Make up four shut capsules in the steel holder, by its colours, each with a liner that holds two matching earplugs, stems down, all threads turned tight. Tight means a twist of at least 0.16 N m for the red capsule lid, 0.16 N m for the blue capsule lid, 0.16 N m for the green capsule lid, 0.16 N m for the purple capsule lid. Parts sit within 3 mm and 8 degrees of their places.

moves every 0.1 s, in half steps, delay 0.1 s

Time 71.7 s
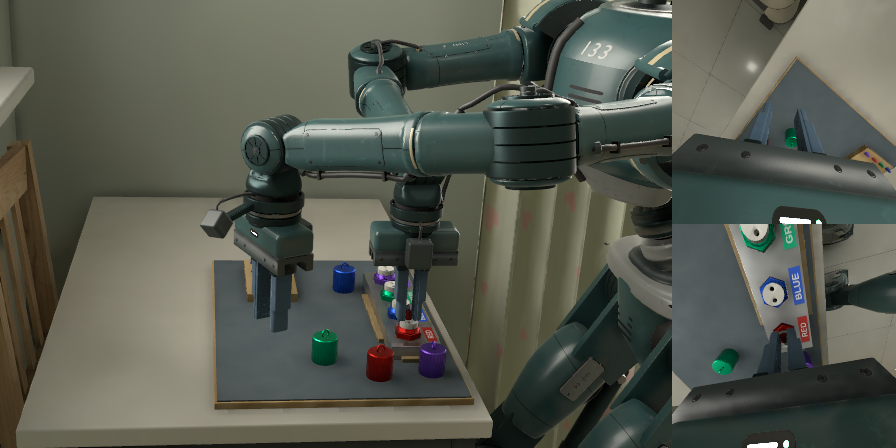C520 R531643559500600500599500513010e519575633 L486629523500600500447500585031e549561484

hold
hold
R500498500
R500486500
R498472501
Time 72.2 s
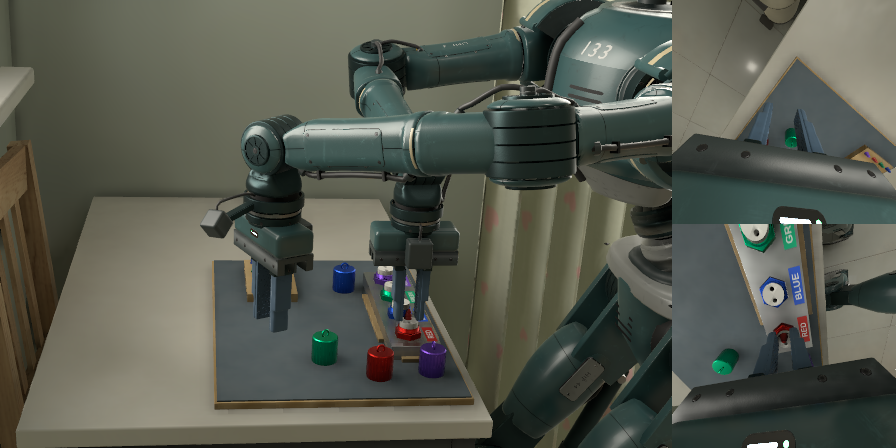C520 R531643559500600500599500513017e519575633 L486629523500600500447500585031e549561484

R494460506
R485456510500500500505
R468470524
R447488541
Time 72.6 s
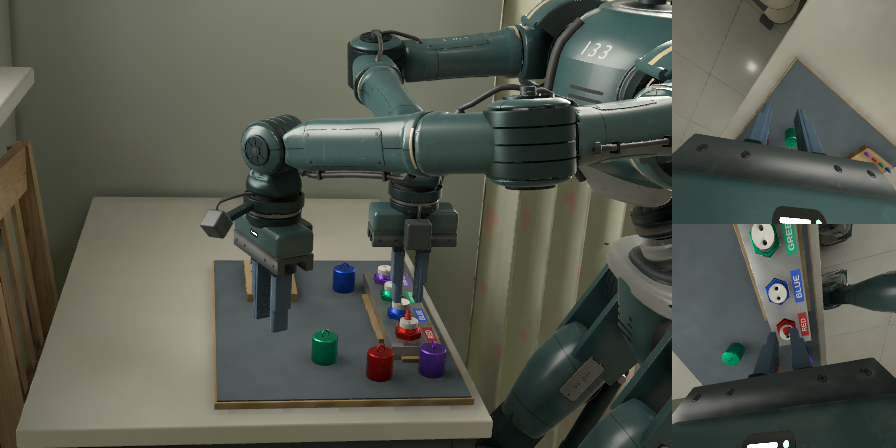C520 R529636560500600500599500513020e518571635 L486629523500600500447500585031e549561484

R428498556
R418500563
R414500568
R412500569
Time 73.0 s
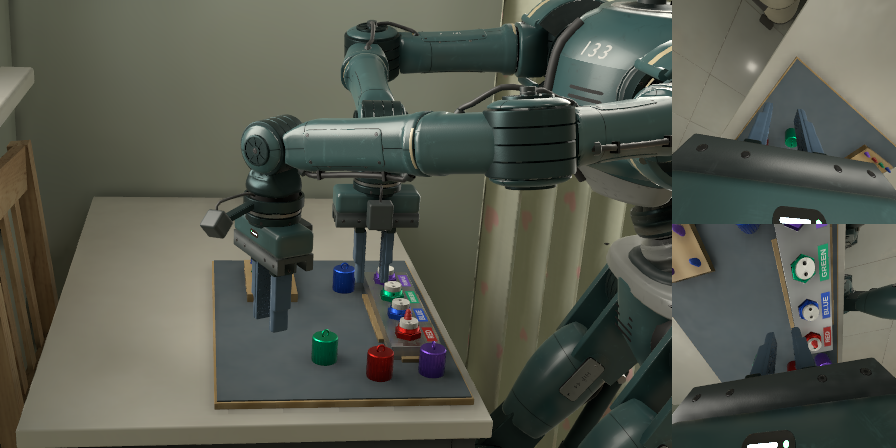C520 R513634572500600500599500513022e517569649 L486629523500600500447500585031e549561484

R414500568
R413502566
R413508566
R413518566
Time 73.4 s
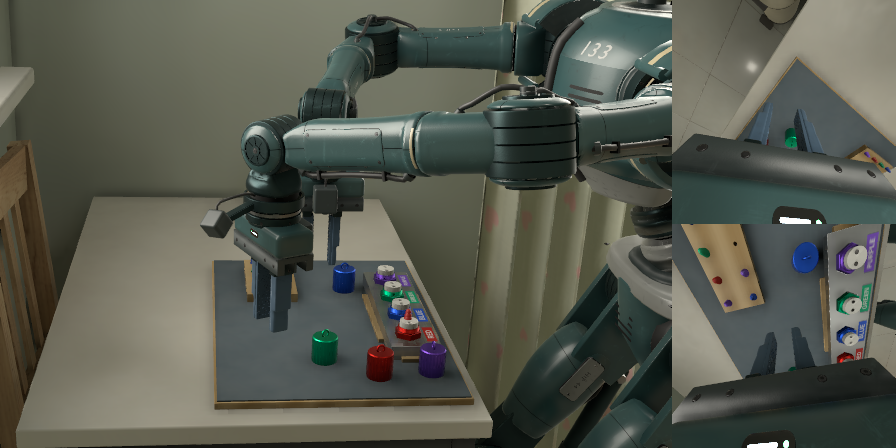C520 R495634586500600500599500513022e518569659 L486629523500600500447500585031e549561484

R418534563
R426544557
R446540543
R466526525
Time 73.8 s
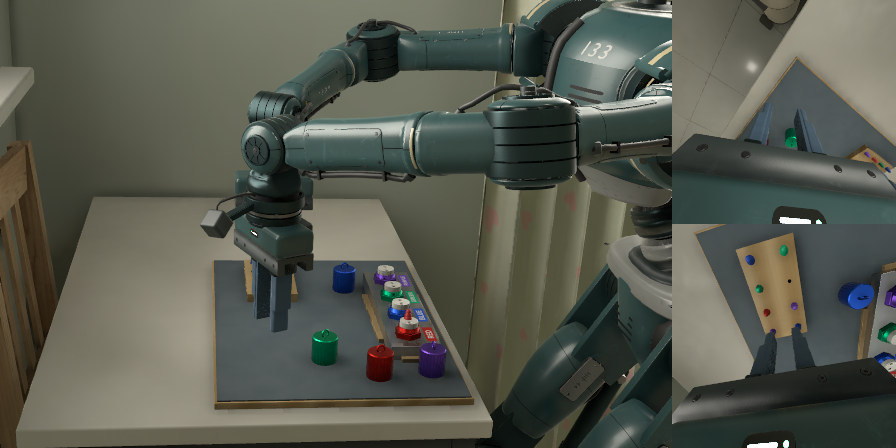C520 R479641599501600500599499513022e518573662 L486629523500600500447500585031e549561484

R483512511
hold
hold
hold
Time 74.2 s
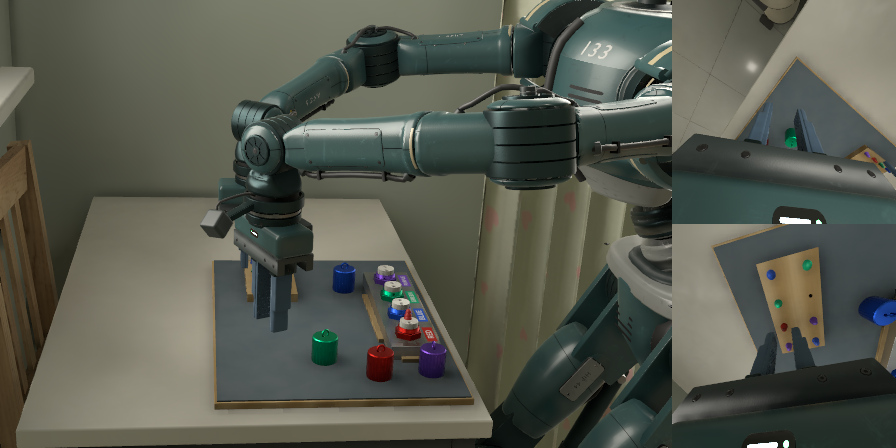C520 R476644601500600500599500513022e518574662 L486629523500600500447500585031e549561484

hold
R500504500
R500508500
R502514499
R502518499
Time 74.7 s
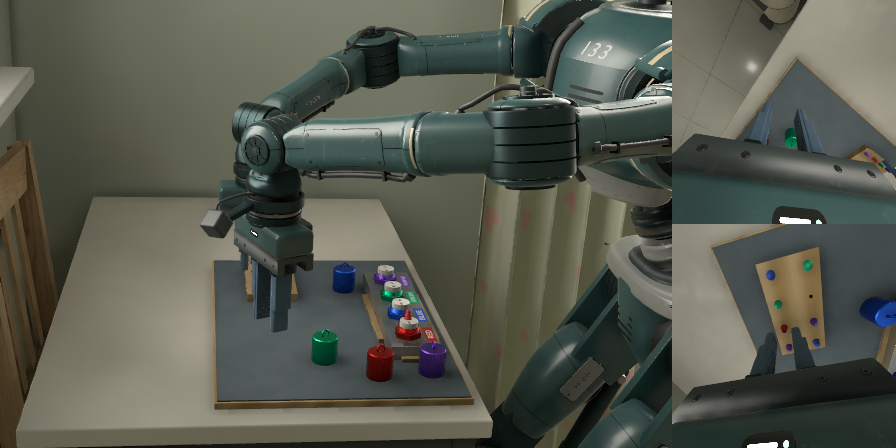C520 R476645601500600500599500513022e519574662 L486629523500600500447500585031e549561484

R502522499
R500522500
R500518500
R500512500
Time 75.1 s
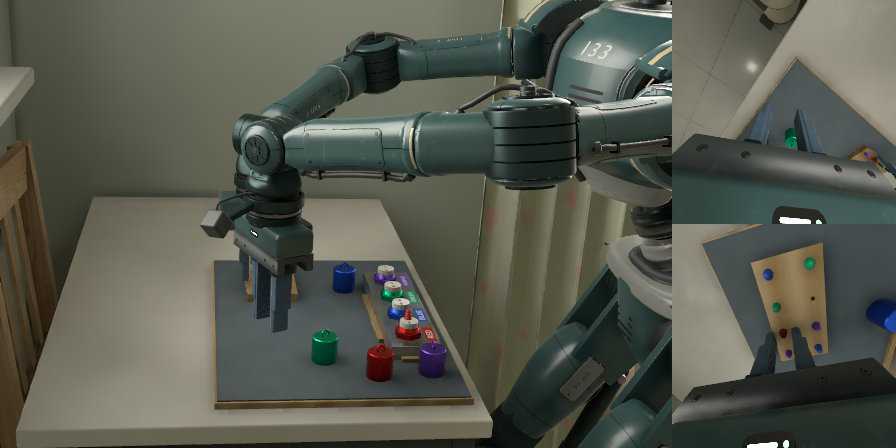C520 R476649601500600500599500513022e519576661 L486629523500600500447500585031e549561484

hold
hold
R500502500500500500486
hold
hold
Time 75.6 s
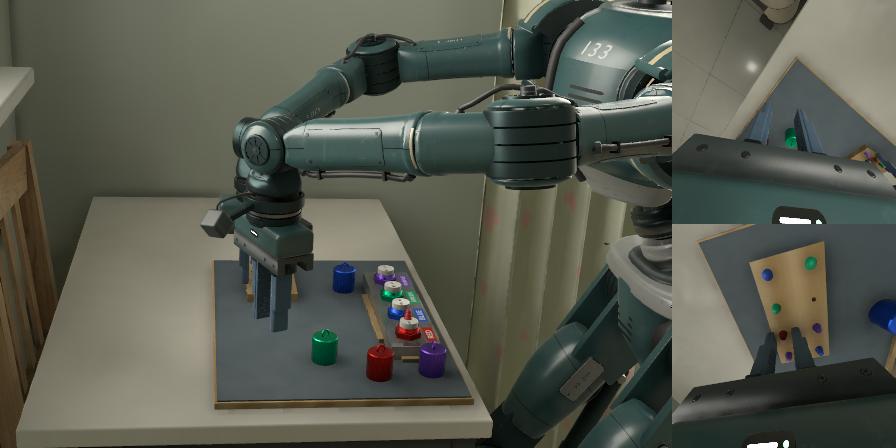C520 R476650601500600500599500513020e519577661 L486629523500600500447500585031e549561484

hold
hold
R500502500500500500497
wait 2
R502486499
R504468498
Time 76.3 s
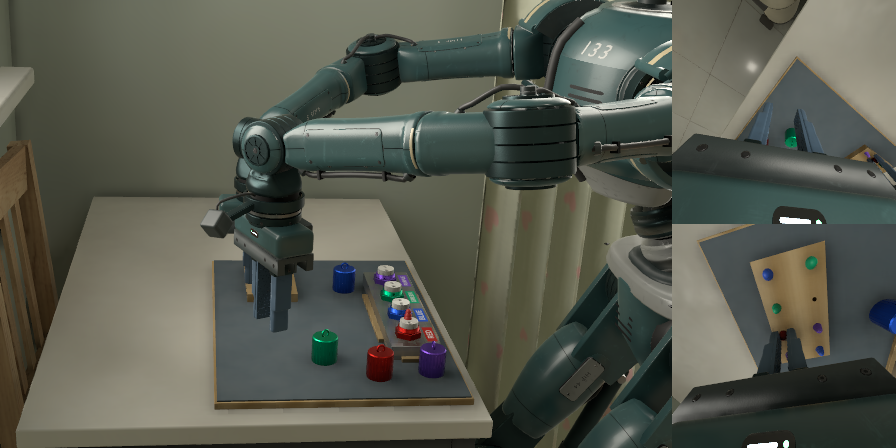C520 R476650601500600500599500513010e519577661 L486629523500600500447500585031e549561484

R514440488
R529426475
R551430456
R567446443
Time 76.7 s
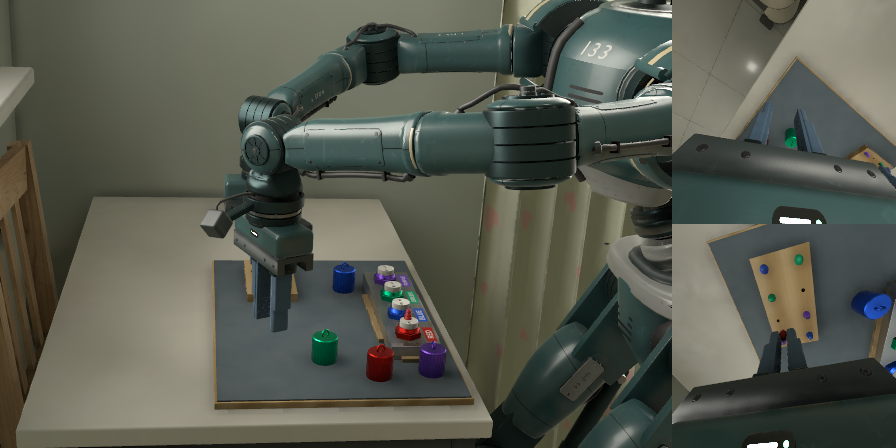C520 R479640599500600500599500513010e518572662 L486629523500600500447500585031e549561484

R578470434
R580490433
R582500432
R582500432
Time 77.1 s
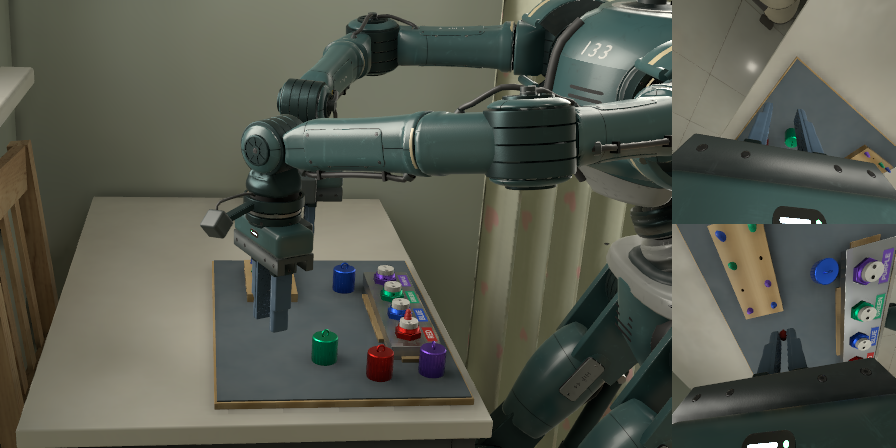C520 R494632586500600500599500513010e517568658 L486629523500600500447500585031e549561484

R582500432e496494443
R579500432e499498439
R579500432e501502440
R581502431e505506434
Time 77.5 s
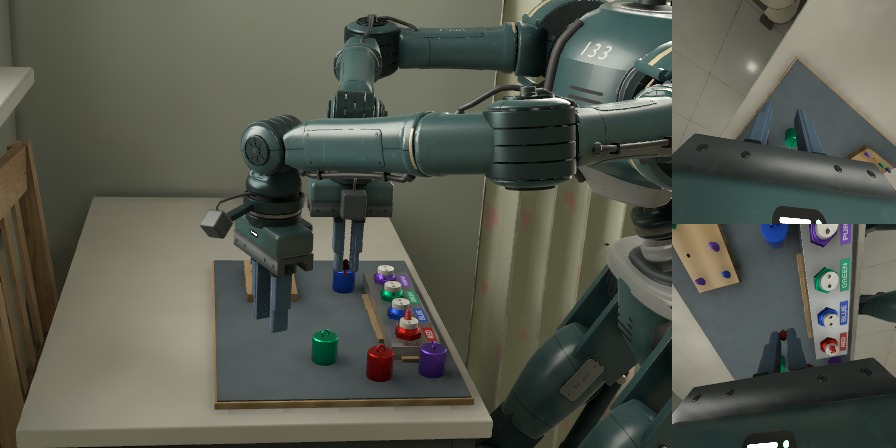C520 R511632572500600500599500513010e517568647 L486629523500600500447500585031e549561484

R575502436
R569504442
R550516459
R531526474
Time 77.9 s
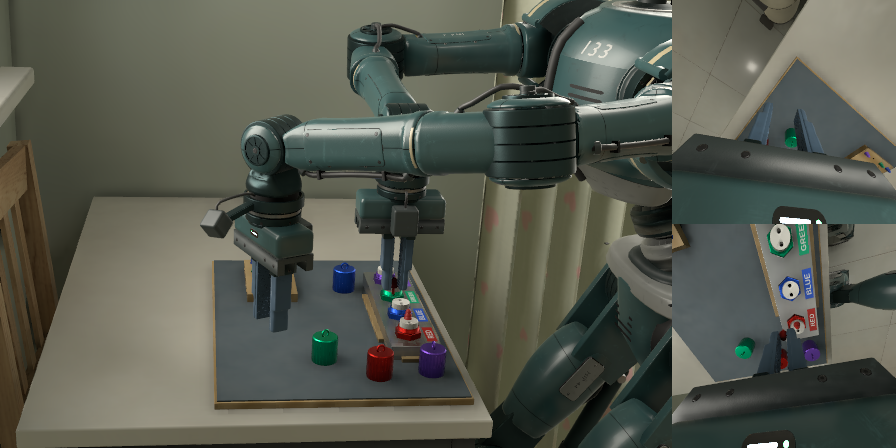C520 R527633558500600500599500513010e518569633 L486629523500600500447500585031e549561484

R514528488
R504522495
R500512500
hold
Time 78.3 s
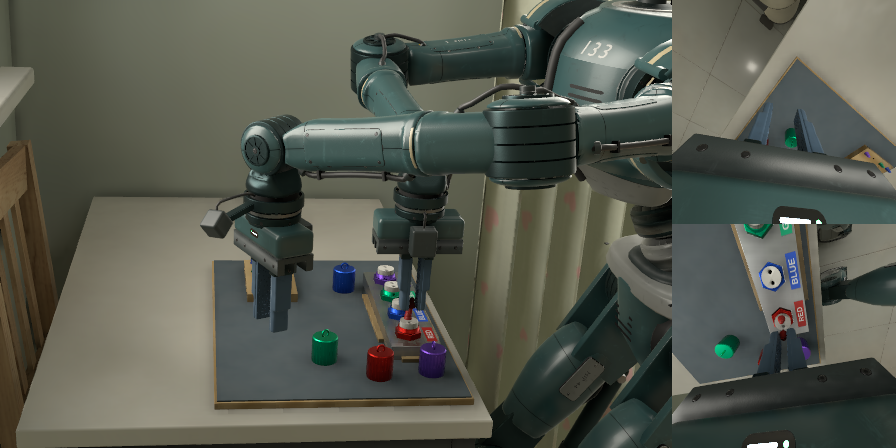C520 R531638555500600500599500513010e519572629 L486630523500600500447500585031e549561484

hold
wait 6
R500502500
R500506500
R500508500
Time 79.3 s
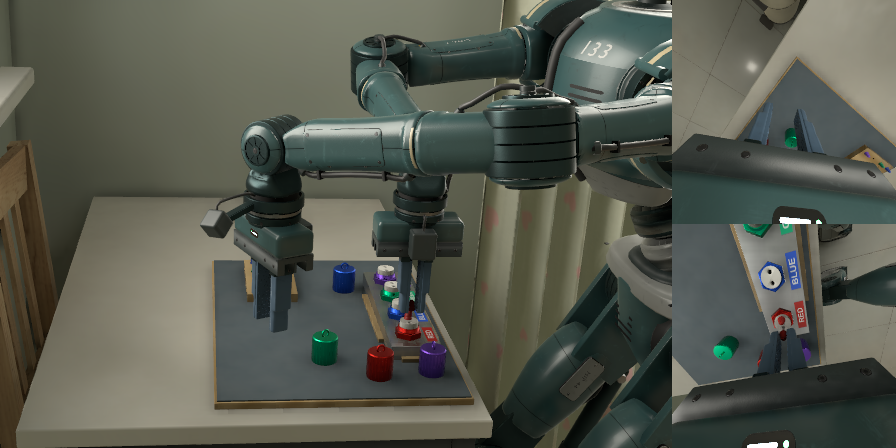C520 R531639555500600500599500513010e519573629 L486629523500600500447500585031e549561484

R500508500
R500508500
R500508500
R500508500
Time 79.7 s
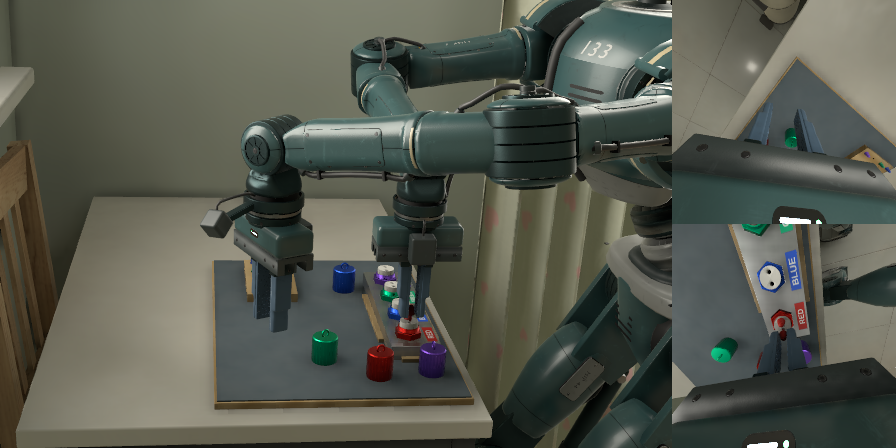C520 R531640555500600500599500513010e519573629 L486629523500600500447500585031e549561484

R500510500
R500512500
R500512500
R500508500
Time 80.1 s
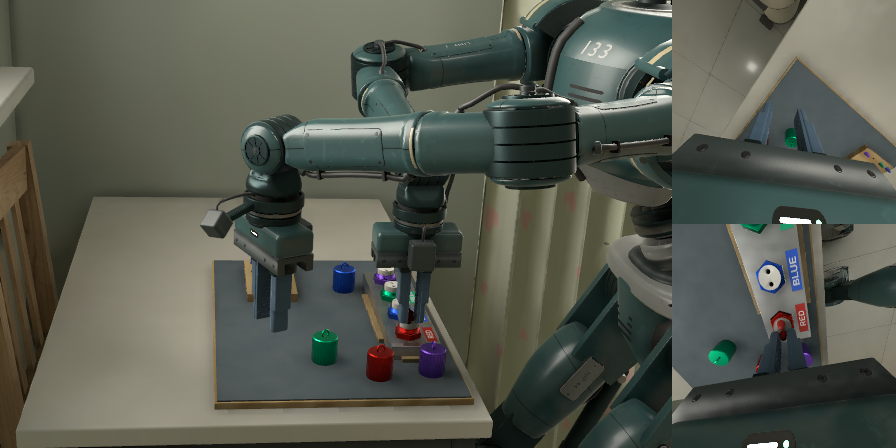C520 R531642555500600500599500513010e520574629 L486629523500600500447500585031e549561484

R500504500
hold
hold
R500500500500500500507
hold
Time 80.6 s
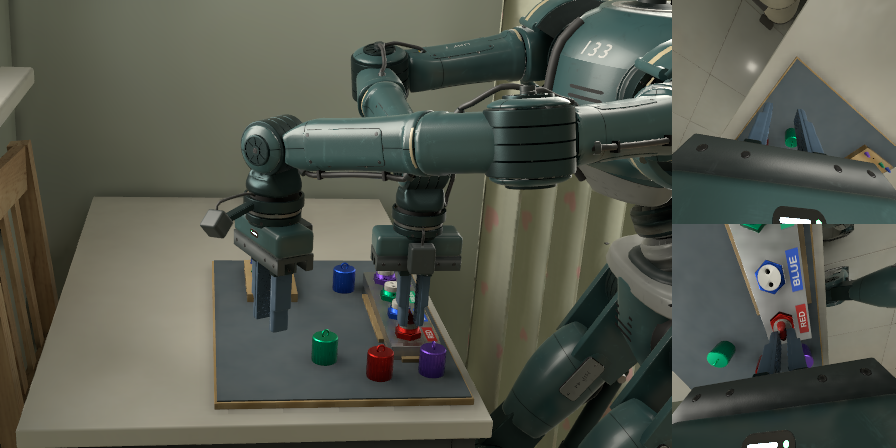C520 R531643555500600500599500513010e520575629 L486629523500600500447500585031e549561484

hold
hold
R500498500
R500486500
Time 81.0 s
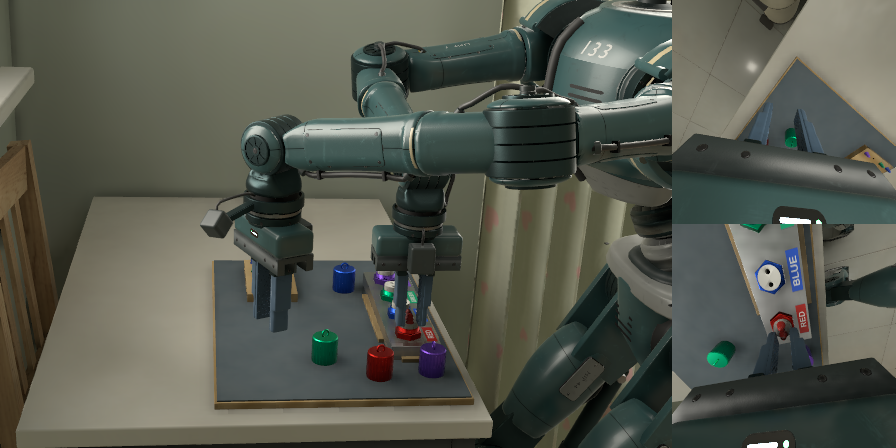C520 R531643555500600500599500513017e520575629 L486629523500600500447500585031e549561484

R498470501
R494458506
R486456512500500500505
R471470530
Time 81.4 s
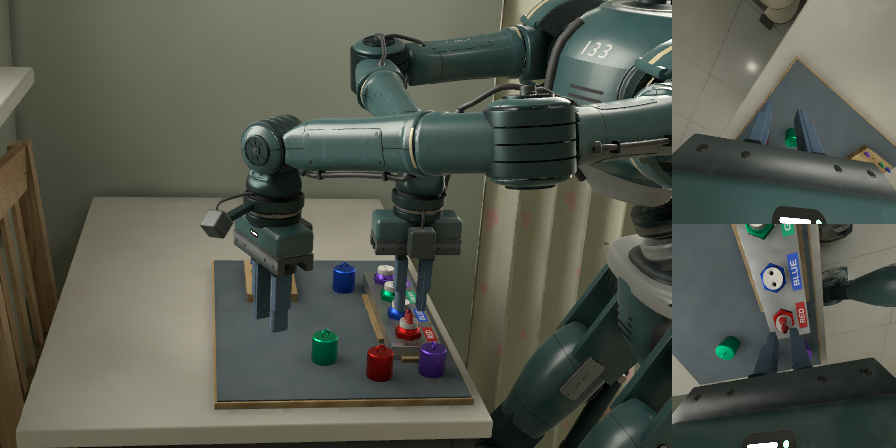C520 R530637555500600500599500513018e519572629 L486629523500600500447500585031e549561484

R451488548
R432498563
R423500572
R419500576
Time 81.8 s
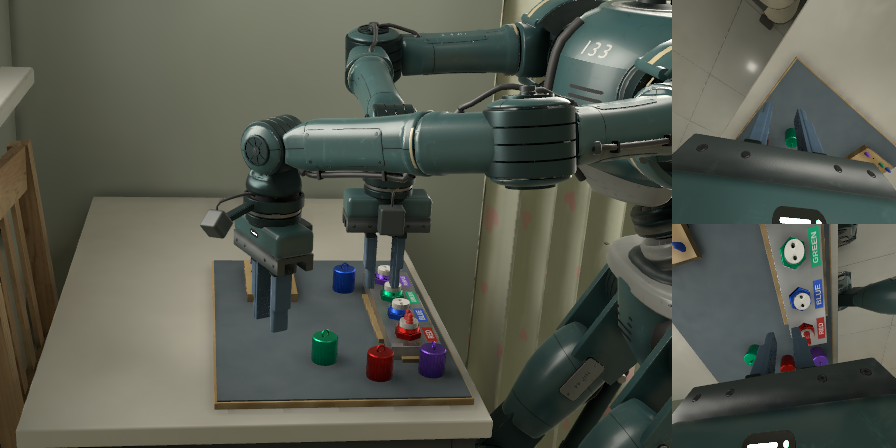C520 R517634568500600500599500513022e517569643 L486629523500600500447500585031e549561484

R419502576
R417508577
R419520576
R423536572
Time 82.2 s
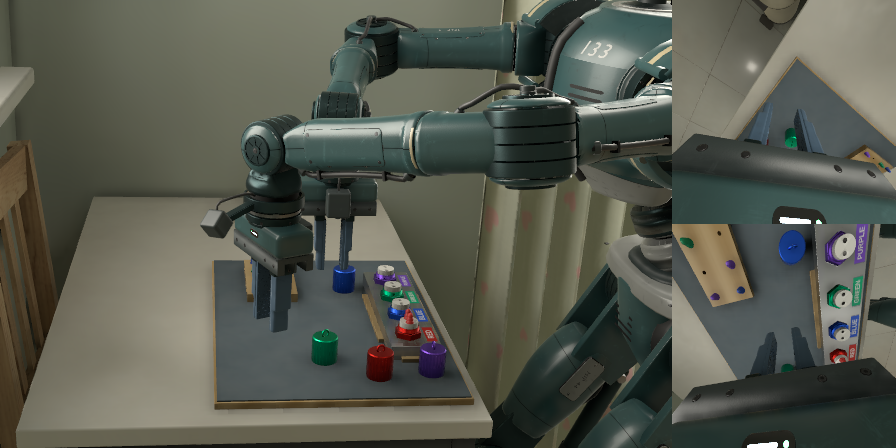C520 R502635582500600500599500513022e517569654 L486629523500600500447500585031e549561484

R433544564
R449540548
R468526529
R484512513
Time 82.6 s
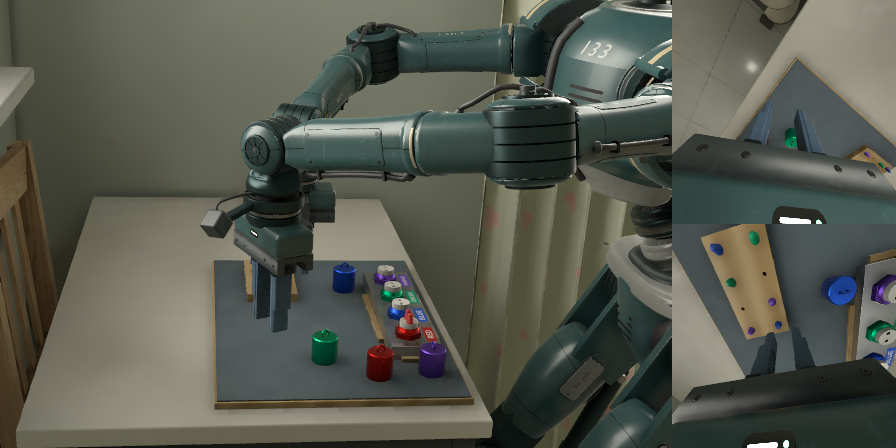C520 R489643594500600500599500513022e518573662 L486629523500600500447500585031e549561484

hold
hold
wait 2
R500504500
R500508500
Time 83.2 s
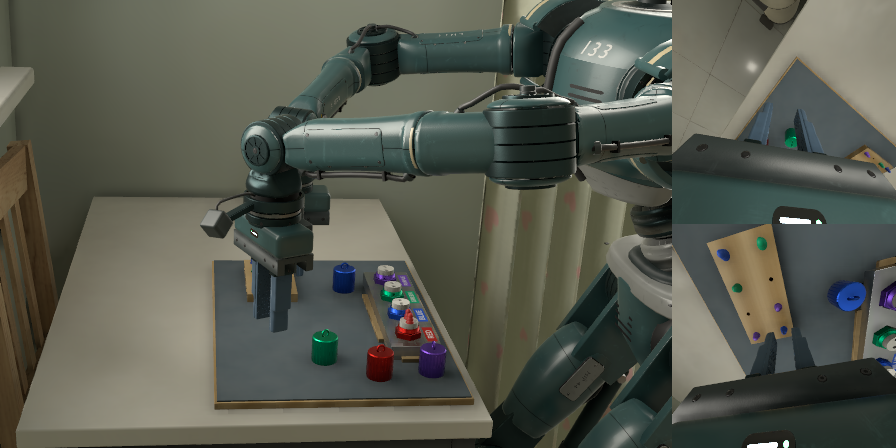C520 R488644595500600500599500513022e519573663 L486629523500600500447500585031e549561484

R500514500
R499520498
R501524497
R502522499
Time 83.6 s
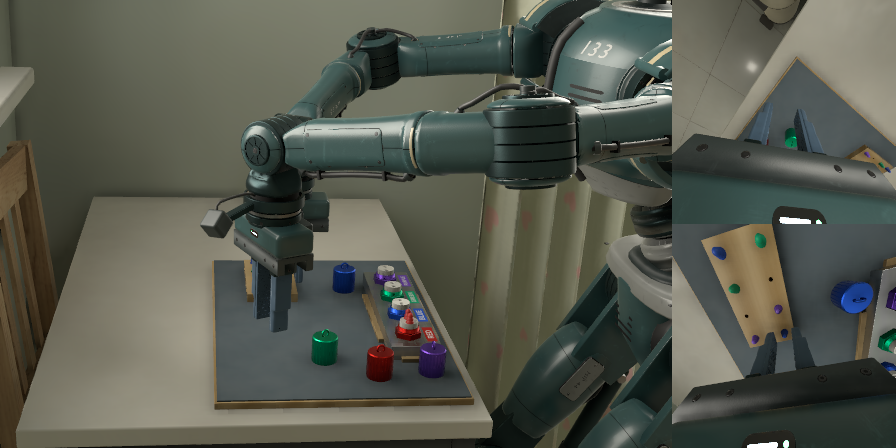C520 R488647595500600500599500513022e519575662 L486629523500600500447500585031e549561484

R500516500
R500510500
hold
R500502500
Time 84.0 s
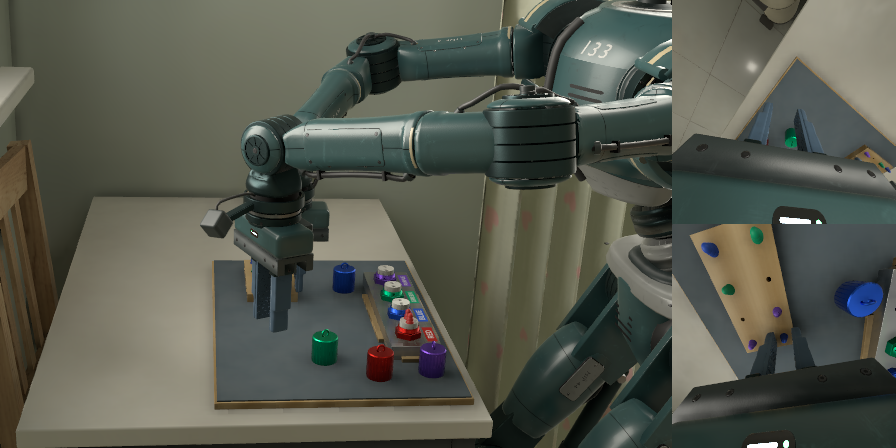C520 R488650595500600500599500513022e519576661 L486629523500600500447500585031e549561484

R500502500500500500486
hold
hold
hold
hold
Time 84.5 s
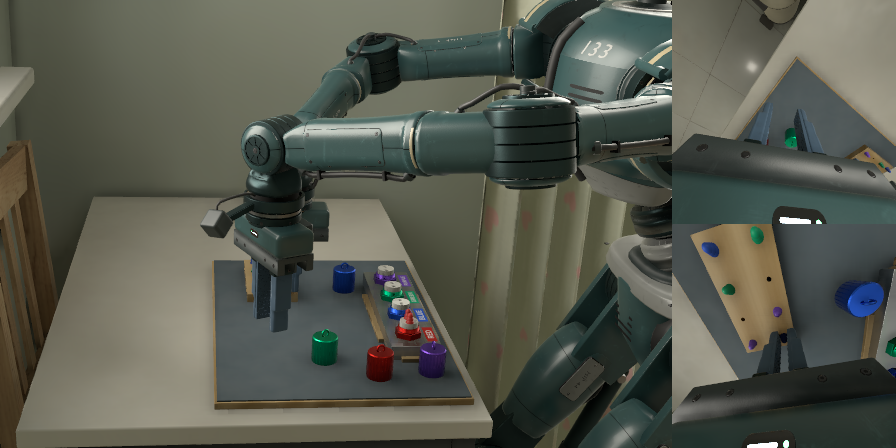C520 R488650595500600500599500513010e519577661 L486629523500600500447500585031e549561484

hold
R502486499500500500497
R504470498
R514448492
R533440484
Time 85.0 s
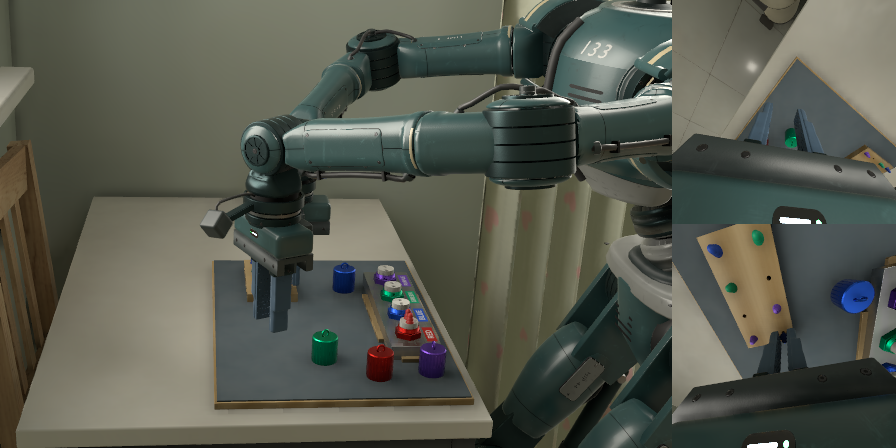C520 R489645594500600500599500513010e519574662 L486630523500600500447500585031e549561484

R554454473
R570478466
R583494459
R586498457
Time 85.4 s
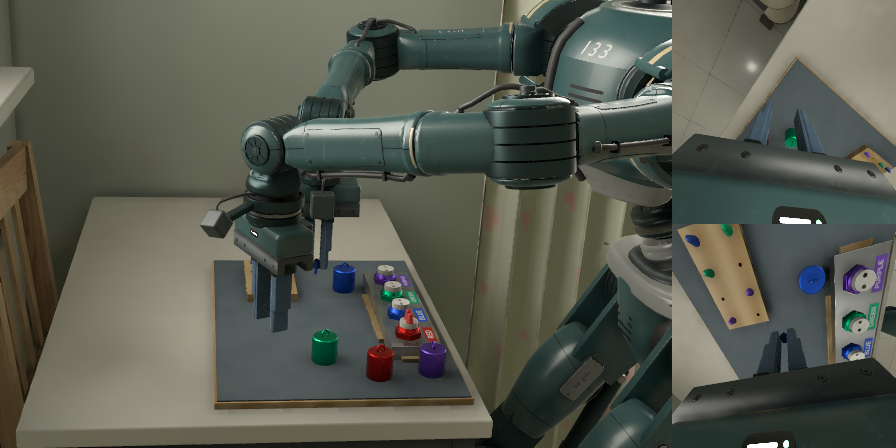C520 R503638587499600500599501513010e518571661 L486629523500600500447500585031e549561484

R588500456e495500466
R584502458e495498462
R580500458
R571500463
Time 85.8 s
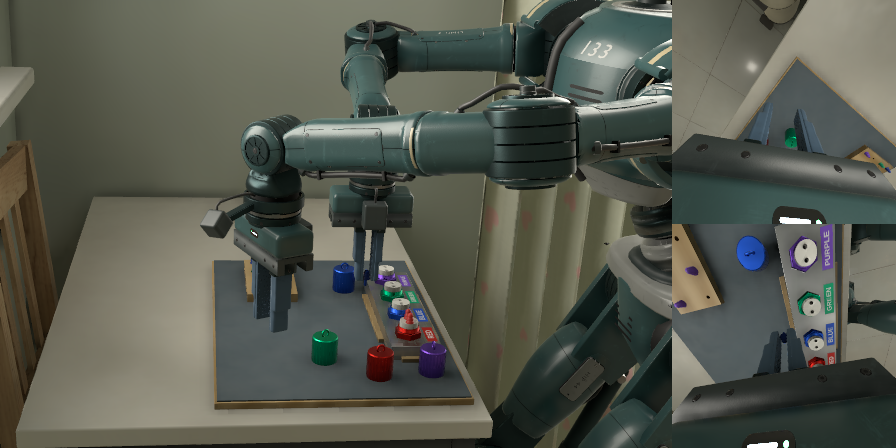C520 R520638578499600500599501513010e517571653 L486630523500600500447500585031e549561484

R552500474
R534500483501500497500
R517500493
hold
